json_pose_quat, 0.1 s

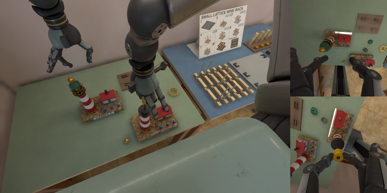R 364 -118 1106, -3 -2 -100, -92 -40 4, 17, tips 0 -20 144, 23 87 141, 0 16 146, -23 78 145. L 584 75 1165, 0 1 -100, 0 -100 -1, 55, tips 0 37 145, 23 -102 129, 0 -36 147, -23 -103 129. Base. Head -21 57. Camera 121 -26 1531, 50 -19 -84, -36 -93 0
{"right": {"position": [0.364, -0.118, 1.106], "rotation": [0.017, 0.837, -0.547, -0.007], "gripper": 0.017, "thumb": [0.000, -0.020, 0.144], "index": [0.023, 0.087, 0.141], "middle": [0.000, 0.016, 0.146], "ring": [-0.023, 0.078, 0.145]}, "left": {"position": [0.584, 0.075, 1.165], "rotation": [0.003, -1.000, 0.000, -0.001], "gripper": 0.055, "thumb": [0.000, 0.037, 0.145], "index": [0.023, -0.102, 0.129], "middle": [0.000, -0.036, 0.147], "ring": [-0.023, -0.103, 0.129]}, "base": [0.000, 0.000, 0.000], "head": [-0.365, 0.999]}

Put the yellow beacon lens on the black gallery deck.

{"right": {"position": [0.363, -0.118, 1.099], "rotation": [0.017, 0.837, -0.547, -0.006], "gripper": 0.003, "thumb": [0.000, -0.007, 0.140], "index": [0.023, 0.089, 0.141], "middle": [0.000, -0.003, 0.138]}, "left": {"gripper": 0.056, "thumb": [0.000, 0.038, 0.145], "index": [0.023, -0.102, 0.130], "ring": [-0.023, -0.102, 0.130]}}
